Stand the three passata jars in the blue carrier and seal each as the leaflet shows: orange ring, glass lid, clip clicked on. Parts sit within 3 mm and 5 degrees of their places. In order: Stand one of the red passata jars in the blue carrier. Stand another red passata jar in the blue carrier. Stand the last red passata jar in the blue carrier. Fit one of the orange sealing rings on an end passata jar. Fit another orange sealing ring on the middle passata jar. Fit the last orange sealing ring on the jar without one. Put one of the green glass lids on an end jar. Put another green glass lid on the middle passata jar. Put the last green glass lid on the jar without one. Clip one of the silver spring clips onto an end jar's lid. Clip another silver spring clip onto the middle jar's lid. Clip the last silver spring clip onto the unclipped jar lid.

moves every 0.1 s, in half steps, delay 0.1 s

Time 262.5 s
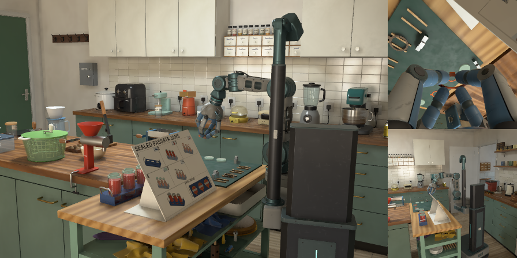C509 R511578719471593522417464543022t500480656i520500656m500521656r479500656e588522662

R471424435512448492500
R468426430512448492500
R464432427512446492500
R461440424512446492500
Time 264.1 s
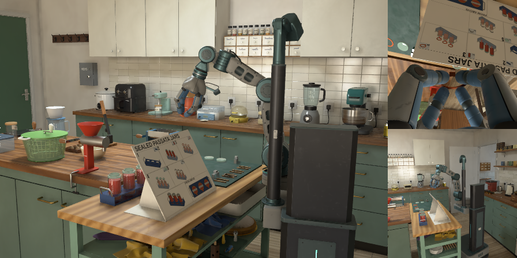C509 R489548677464593510418474448022t500480656i520500656m500521656r479500656e574523654

B496500498
B490500494
B484500490
B477500486
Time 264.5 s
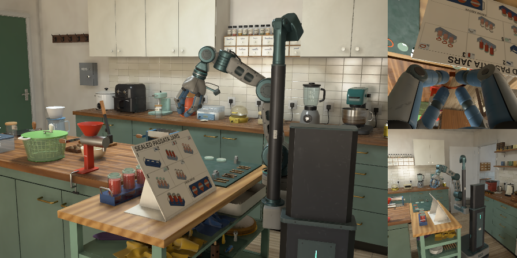C509 R489548676464593511418474449022t500480656i520500656m500521656r479500656e573523653

B470500482
B464501478
R500500500 B458501474
R502500502 B452501472
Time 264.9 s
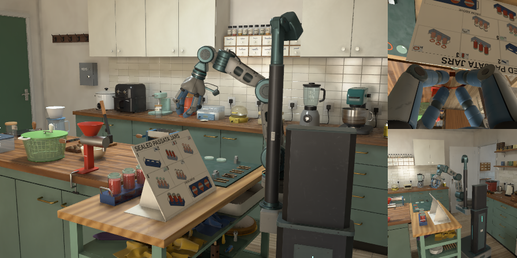C509 R488548672464593512416474453022t500480656i520500656m500521656r479500656e571523643

B448501469
B444502465
B439502462
B436502461
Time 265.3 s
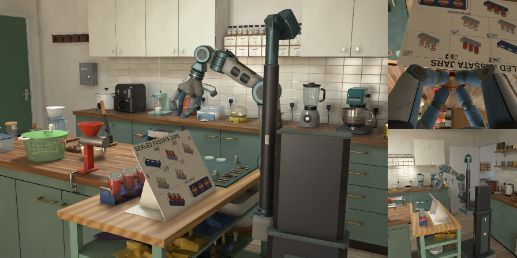C509 R486548662466593516411474462022t500480656i520500656m500521656r479500656e566523626

B434502460
B431503458
B430503457
B430503458
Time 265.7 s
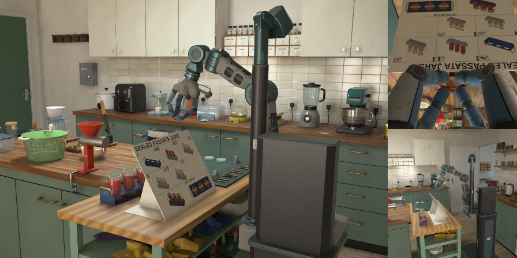C509 R482548651468593520407474474022t500480656i520500656m500521656r479500656e557523605

B429503458
B430503457
B432503459
B434503461
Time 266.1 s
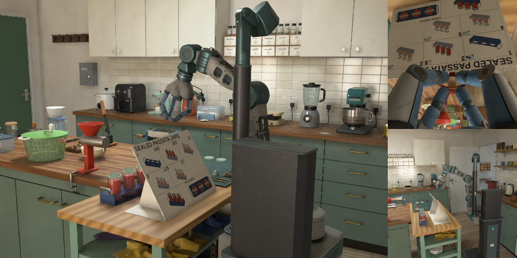C509 R476548639471593525404474487022t500480656i520500656m500521656r479500656e544523583

B436503462
B439502464
B444502467
B448502469
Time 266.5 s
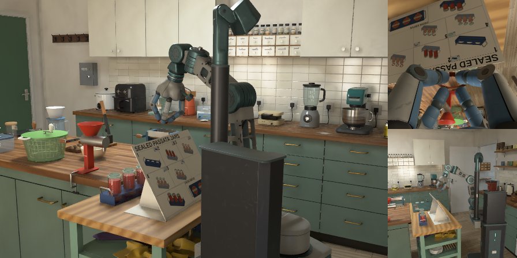C509 R469548629474593528404474499022t500480656i520500656m500521656r479500656e530523566

B453502472
B459501476
B464501480
B470501482
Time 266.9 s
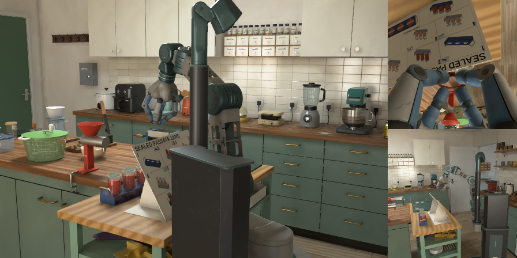C509 R463548622477593530404474507022t500480656i520500656m500521656r479500656e518523554

B477501485
R502500500 B484501491
B491501495
B496501497
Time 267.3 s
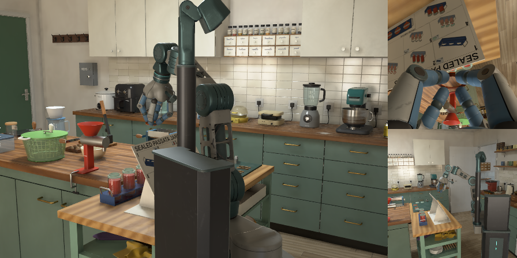C509 R460548619478593531404474512022t500480656i520500656m500521656r479500656e512523548

B496501493
B491501485
B485501477
B479501471
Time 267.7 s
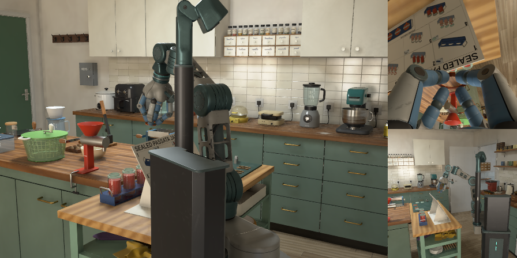C509 R461548619479593531405474514022t500480656i520500656m500521656r479500656e511523547

B473501466
R500500500 B468502460
B463502453
R502498500 B459502448
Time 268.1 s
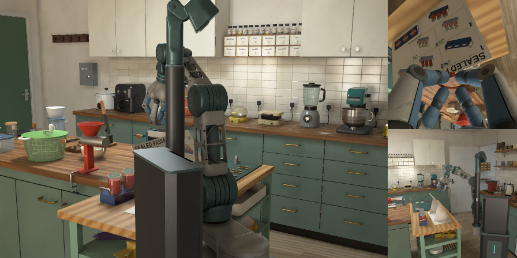C509 R466548620483593534407474525022t500480656i520500656m500521656r479500656e507523542

B455503442
R500500500 B451503435
B448503432
B445504429
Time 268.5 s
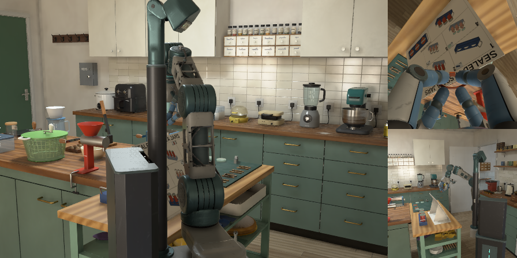C509 R472548620489593536412474540022t500480656i520500656m500521656r479500656e499523536

B443504424
B442504423
B442504422
B442505421
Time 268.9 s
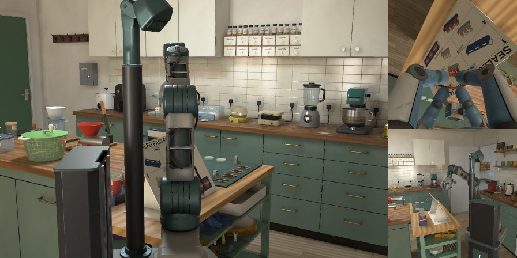C509 R481548617498593538425474561022t500480656i520500656m500521656r479500656e486523530

R502500498 B442505422
B443504425
B444504428
B447504429
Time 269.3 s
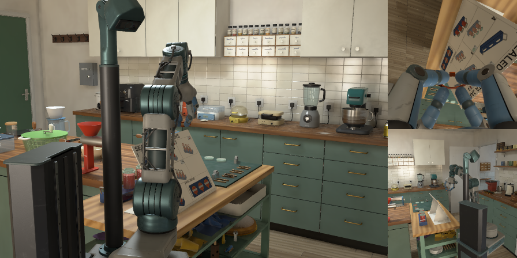C509 R489548612508593537443474578022t500480656i520500656m500521656r479500656e473523526

B450504432
R502500500 B453503438
B456503445
R498500502 B461502450
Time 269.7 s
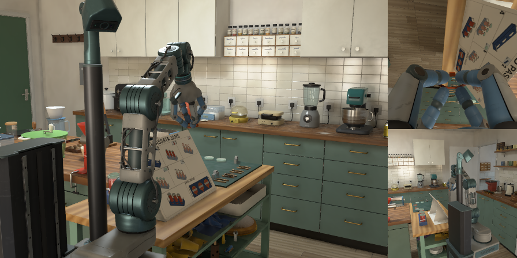C509 R496548607516593534462474588022t500480656i520500656m500521656r479500656e460523526

B466502457
B471502463
B476501471
R500500500 B482501480
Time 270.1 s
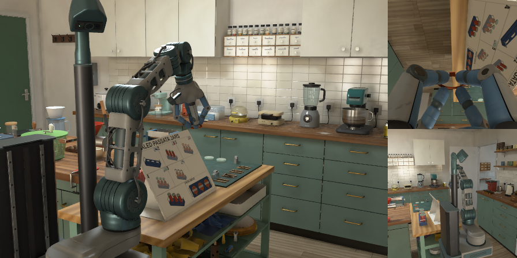C509 R499548602521593532476474593022t500480656i520500656m500521656r479500656e452523528

B487501487
R500500500 B493500492
hold
hold
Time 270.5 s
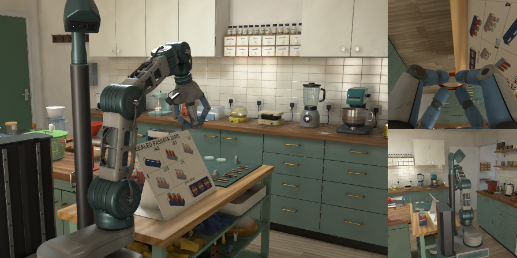C509 R498548602522593531480474594022t500480656i520500656m500521656r479500656e448523530

hold
hold
hold
B498500503
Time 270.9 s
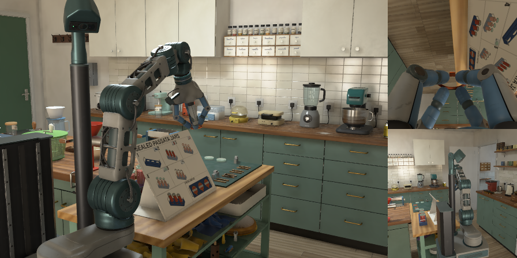C509 R498548602522593531480474594022t500480656i520500656m500521656r479500656e448523530

B492500512
B484500526
B475499541
R495500503 B467498556
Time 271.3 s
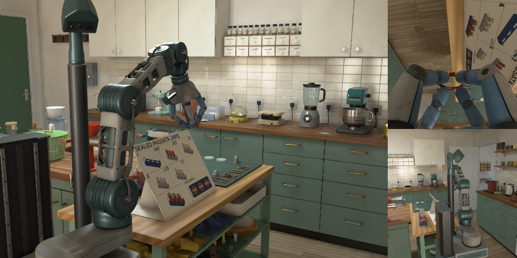C509 R493548606521593531477473594022t500480656i520500656m500521656r479500656e444523533

R493500503 B460497565
B455496571
R496498501 B451496575
B450496577
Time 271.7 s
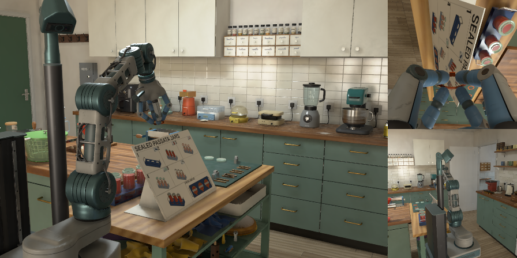C509 R457549629515593535461474588022t500480656i520500656m500521656r479500656e423523548

B450495576
B451495573
B455496565
R503498497 B461497555
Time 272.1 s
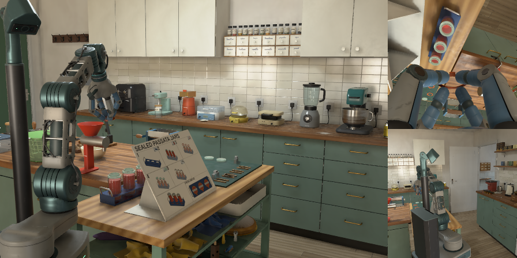C509 R406548649507593537442474577022t500480656i520500656m500521656r479500656e391523563

B467497545
R504500499 B475498534
R502500500 B484498521
B493499508
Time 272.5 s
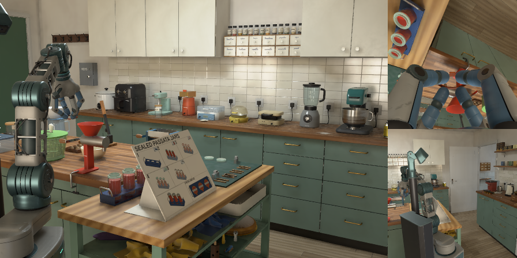C509 R370548655502593538431474567022t500480656i520500656m500521656r479500656e369523567

R509500498
hold
hold
hold
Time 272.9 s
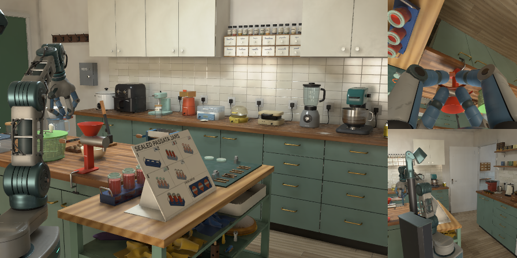C509 R368548656501593538430474566022t500480656i520500656m500521656r479500656e367523568

R509508498500496498500 B500500500
R519518496499492496500
R534534495500484492500
R547548492499478487500
